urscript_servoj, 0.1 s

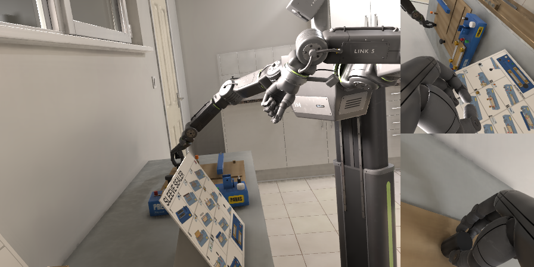R joints 49 77 -99 44 101 -16 30, 363 -758 39, 0 0 -100, 59 -81 0, 19, tips 12 21 105, 20 53 106, 5 52 106, -8 34 55, -18 32 50. L joints 124 76 -112 112 122 -64 -92, 471 268 368, 57 -2 -82, 34 92 21, 0, tips 15 -31 91, 16 -48 92, 6 -37 62, -8 -34 56, -18 -33 50. Torso joints 791. Base. Camera 1009 1031 535, -40 -90 -18, -90 42 -13
servoj([0.8600, 1.3491, -1.7240, 0.7762, 1.7608, -0.2723, 0.5208]) # right
rq_move(194) # right
set_thumb([0.012, 0.021, 0.105]) # right
set_index([0.020, 0.053, 0.106]) # right
set_middle([0.005, 0.052, 0.106]) # right
set_ring([-0.008, 0.034, 0.055]) # right
set_little([-0.018, 0.032, 0.050]) # right
servoj([2.1565, 1.3260, -1.9462, 1.9614, 2.1298, -1.1209, -1.6125]) # left
rq_move(255) # left
set_thumb([0.015, -0.031, 0.091]) # left
set_index([0.016, -0.048, 0.092]) # left
set_middle([0.006, -0.037, 0.062]) # left
set_ring([-0.008, -0.034, 0.056]) # left
set_little([-0.018, -0.033, 0.050]) # left
set_torso([0.791])
set_base([0.000, 0.000, 0.0000])

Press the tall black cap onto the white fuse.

rq_move(245) # right
set_thumb([0.014, 0.032, 0.102]) # right
set_index([0.019, 0.049, 0.105]) # right
set_middle([0.005, 0.049, 0.103]) # right
set_ring([-0.008, 0.034, 0.052]) # right
set_little([-0.017, 0.032, 0.048]) # right
set_middle([0.006, -0.037, 0.063]) # left
set_ring([-0.009, -0.034, 0.056]) # left
set_base([0.000, 0.000, -0.0004])
